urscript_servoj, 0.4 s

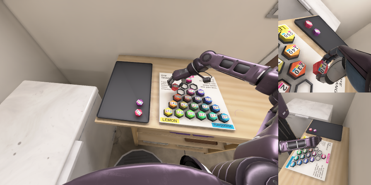R joints 86 63 -101 90 123 -56 -68, 475 -239 924, 1 0 -100, 17 99 0, 31, tips 12 17 104, 20 61 105, 5 61 105, -8 35 47, -18 35 43. Torso joints 676. Base. Camera 123 -9 1386, 57 -4 -82, -8 -100 0
servoj([1.4964, 1.1063, -1.7593, 1.5745, 2.1508, -0.9827, -1.1927])
rq_move(158)
set_thumb([0.012, 0.017, 0.104])
set_index([0.020, 0.061, 0.105])
set_middle([0.005, 0.061, 0.105])
set_ring([-0.008, 0.035, 0.047])
set_little([-0.018, 0.035, 0.043])
set_torso([0.676])
set_base([0.000, 0.000, 0.0000])

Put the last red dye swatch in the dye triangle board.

servoj([1.4149, 1.1540, -1.7230, 1.4534, 2.2042, -1.0310, -1.3579])
rq_move(204)
set_thumb([0.013, 0.030, 0.101])
set_index([0.019, 0.054, 0.104])
set_middle([0.005, 0.055, 0.103])
set_ring([-0.008, 0.036, 0.047])
set_little([-0.018, 0.034, 0.043])
set_base([0.000, 0.000, -0.0002])
